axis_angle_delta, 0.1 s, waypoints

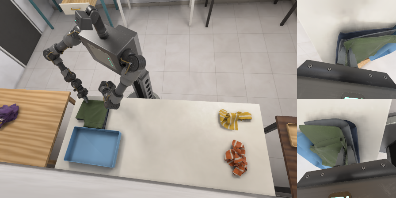R 403 -237 855, 28 43 -86, -79 -40 -47, 8. L 307 -71 856, 57 -16 -80, 78 41 47, 8. Base. Camera 492 797 2270, -28 -34 -90, -59 80 -12

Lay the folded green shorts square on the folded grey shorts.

right position: -0.1 -0.1 -0.1; rotation: 0.36 -0.59 0.72 0.2; gripper: 0.6
left position: 0.0 0.0 0.0; rotation: 0.01 0.66 -0.75 0.5; gripper: 0.7
base: 0.0 0.0 -0.1
